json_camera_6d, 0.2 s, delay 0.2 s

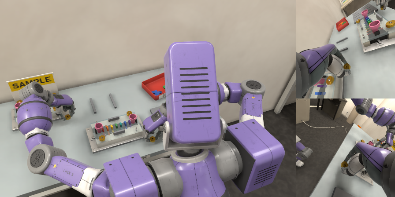R 20 169 1137, -4 71 70, -93 23 -29, 10, tips 15 30 124, 16 65 125, 7 44 68, -10 40 61. L -357 79 1194, -3 71 70, -75 45 -49, 10, tips 15 -29 124, 15 -63 125, 7 -44 66, -10 -41 58. Camera 953, 4 -71 -70
{"right": {"position": [0.020, 0.169, 1.137], "rotation": [0.368, 0.660, -0.655, -0.929, 0.233, -0.288], "gripper": 0.010, "thumb": [0.015, 0.030, 0.124], "index": [0.016, 0.065, 0.125], "middle": [0.007, 0.044, 0.068], "ring": [-0.010, 0.040, 0.061]}, "left": {"position": [-0.357, 0.079, 1.194], "rotation": [0.665, 0.539, -0.517, -0.746, 0.449, -0.492], "gripper": 0.010, "thumb": [0.015, -0.029, 0.124], "index": [0.015, -0.063, 0.125], "middle": [0.007, -0.044, 0.066], "ring": [-0.010, -0.041, 0.058]}}

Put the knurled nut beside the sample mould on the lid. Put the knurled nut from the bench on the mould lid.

{"right": {"position": [-0.014, 0.122, 1.115], "rotation": [0.368, 0.659, -0.656, -0.929, 0.233, -0.287], "gripper": 0.000, "thumb": [0.016, 0.044, 0.120], "index": [0.018, 0.051, 0.121], "middle": [0.007, 0.044, 0.064], "ring": [-0.010, 0.042, 0.057]}, "left": {"position": [-0.285, 0.069, 1.155], "rotation": [0.665, 0.538, -0.517, -0.746, 0.449, -0.492], "gripper": 0.000, "thumb": [0.016, -0.045, 0.119], "index": [0.017, -0.048, 0.121], "middle": [0.007, -0.045, 0.063], "ring": [-0.010, -0.042, 0.056]}}
